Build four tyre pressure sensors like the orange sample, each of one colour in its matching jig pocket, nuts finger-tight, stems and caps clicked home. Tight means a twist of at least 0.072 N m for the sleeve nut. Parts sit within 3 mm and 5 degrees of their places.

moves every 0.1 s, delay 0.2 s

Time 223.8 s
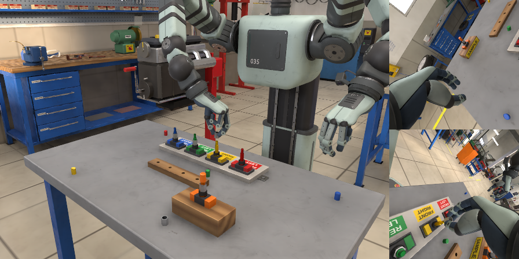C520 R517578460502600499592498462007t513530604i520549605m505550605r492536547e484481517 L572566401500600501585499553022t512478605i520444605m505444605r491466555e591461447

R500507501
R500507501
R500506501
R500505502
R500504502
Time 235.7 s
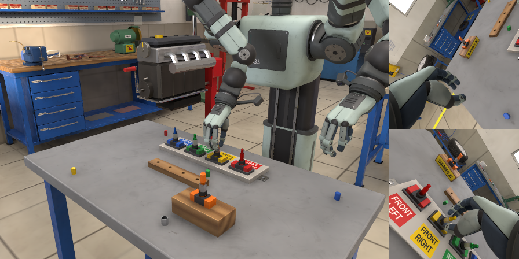C520 R518588459500600500444500417018t513524604i520555605m505555605r492534555e501486502 L573566401500600501585499553022t512478605i520444605m505444605r491466555e591461447

R500498501500453499500e487485521
R500497500499450499500
R499498500499447499500
R498500501500447499500
R498500501500447500500
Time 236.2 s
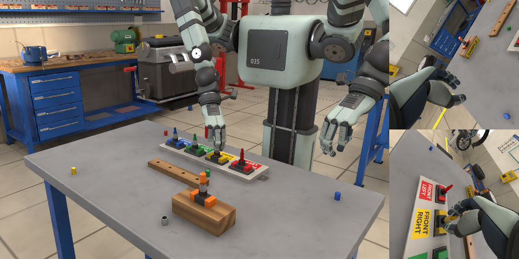C520 R517588460500600500524500403018t513524604i520555605m505555605r492534556e488480515 L573566401500600501584499553022t512478605i520444605m505444605r491466555e591461447

R500499501500448500500
R501499501500450500500
R500500501500454500500
R500499501500468500500
R500499502500485500500
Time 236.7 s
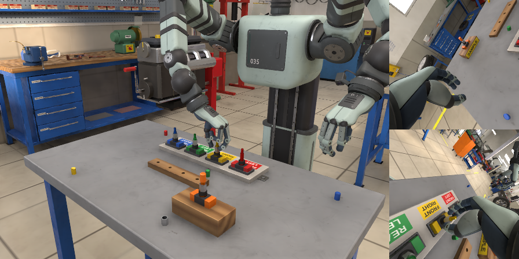C520 R517588460500600500592500461018t513524604i520555605m505555605r492534556e486486512 L572566401500600501585499553022t512478605i520444605m505444605r491466555e591461447

hold
R500500502
Rt500499500
Rt500503500i499496500m500497500
R501499500501501500500t500504500i499495500m500496500
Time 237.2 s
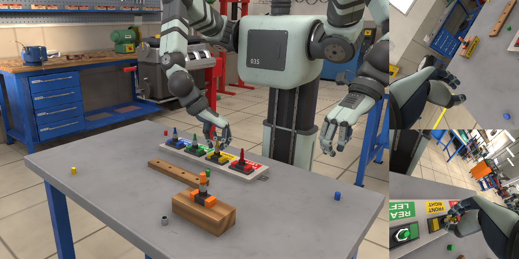C520 R517588460500600499599499489018t513524604i520555605m505555605r492534556e489488508 L572566401500600501585499553022t512478605i520444605m505444605r491466555e591461447

Ri500495500m500496500
Rt500503500m500496500
Rt500499500i500499500m501500500
Rt500504499i499498499m500498499r500500499
R500500502500505500500t501508497i499496498m500497498r500500497
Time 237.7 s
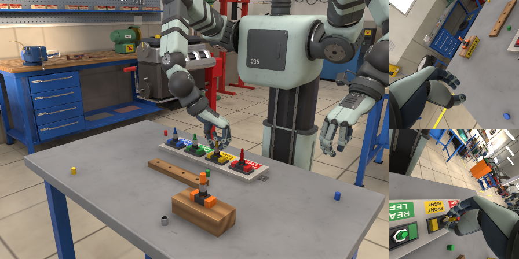C520 R517588459500600500599500488010t513528604i520550605m505550605r492534556e489489508 L572566401500600501584499553022t512478605i520444605m505444605r491466555e591461447

R500502502500512500500t501506498i499497499m500497499
R500502502500525500500t501506499i500497499m500497499
R500501502500539500500r500500498
R500501502500548500500i499496499r500500498
R501501502500551500500t501506498i499496499m500497499r500500498
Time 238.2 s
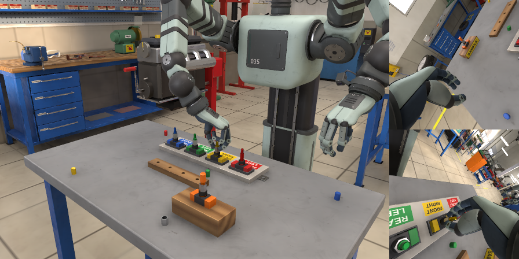C520 R517589459501600501596500471007t513529603i520549605m505550605r492534553e487487510 L572566401500600501585499553022t512478605i520444605m505444605r491466555e591461447

R501501502500551500500t501508498i499496499m500496499r500500498
R501501501500551501500t501508497r500500498
R501501501500550501500t501509497i499495498m500495498r500500498e519491490
R501501501500546501500r500501498
R501501501500544500500
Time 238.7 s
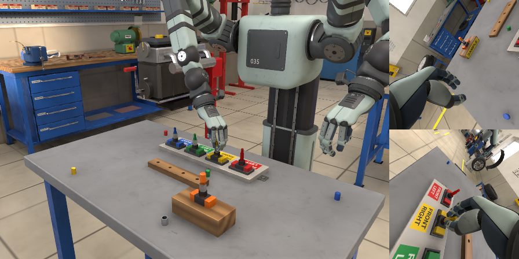C520 R517589460501600501529501404006t512530604i520548605m505549605r492534550e488480514 L572566401500600501584499553022t512478605i520444605m505444605r491466555e591461447

R501501501500543501500e536502475
R501501501500544501500e536509474
R501501501500547501500r500501499e528521473
R500501501500549501500e519531474
R500501501500548500500
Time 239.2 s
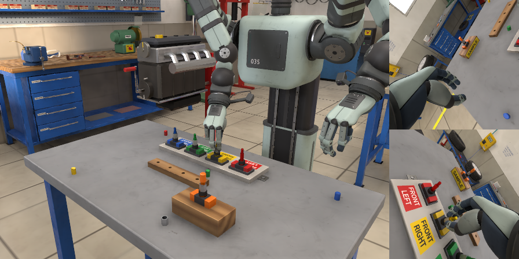C520 R517589459501600501453501412006t512530604i520548604m505549605r492535548e505482502 L573566401500600501584499553022t512478605i520444605m505444605r491466555e591461447

R500501501500544500500e522526481
R501501502500530501500
Re504512494
R501501502500503500500
hold
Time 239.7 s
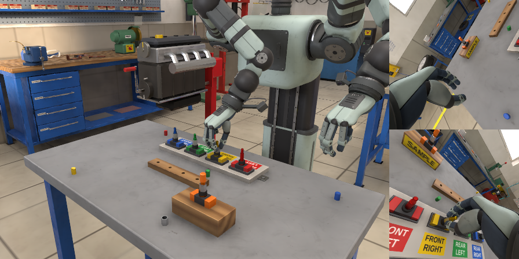C520 R518589459501600500409501460006t512530604i520548604m505549605r492536547e512492495 L573566401500600501585499553022t512478605i520444605m505444605r491466555e590461447

Rt502508497i499496499
Rt501503499i500498499m500498499
R500500501t500499500i500501500m500501500
hold
Rt500499500m500501500
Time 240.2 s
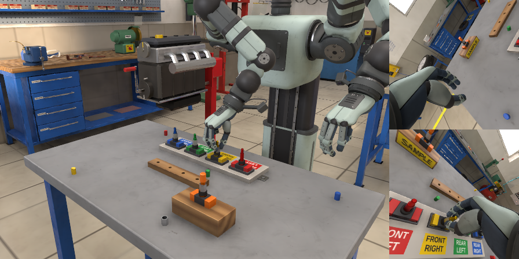C520 R518589459500600500408500462006t512530603i520548605m505549605r492536547e512493495 L572566401500600501585499553022t512478605i520444605m505444605r491466555e591461447

Rt500499500i500501500m500501500
Rt500498500i500502500m500503500
Rt500497500i500503500m500503500
Rt500498500i500503500m500503500
Ri500503500r500499502
Rt501499500r500499504
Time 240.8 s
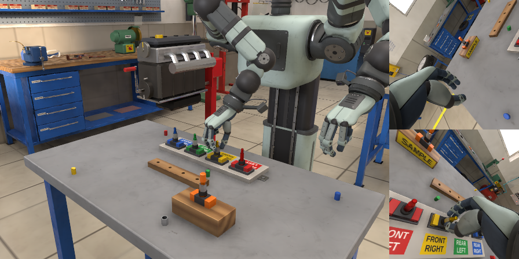C520 R518589459501600500408501462014t512525604i520552605m505554605r492536547e512493495 L572566401500600501584499553022t512478605i520444605m505444605r491466555e591461447

R500499502t501499501i500502501r500498505
R500498502t501498501r500499505
R500497502m500501501r500499504
R500497501500499500500r500500503
R500498501500487500500
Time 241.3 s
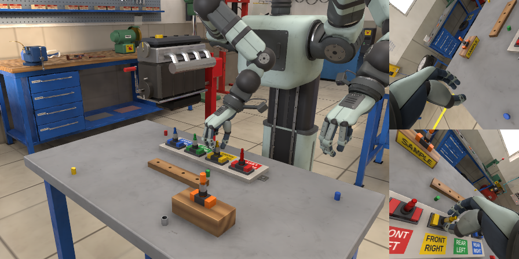C520 R518589459501600500408501462018t513524605i520555606m505555605r492534553e512492495 L572566401500600501585499553022t512478605i520444605m505444605r491466555e591461447

R500499502500470500500
R499499503500457500500
R499499503500452499500
R499499502500452499500
R500500502500455499500e451497533
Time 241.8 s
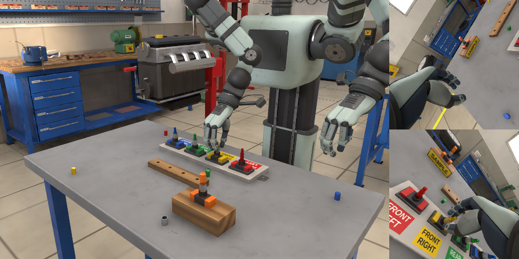C520 R518588459500600501433501425019t513523605i520555606m505555606r492534555e505488499 L573566401500600501585499553022t512478605i520444605m505444605r491466555e591461447

R500499502499457499500
R500499501499456499500
R500499501500455499500
R499499501500452499500
R499499501499449499500
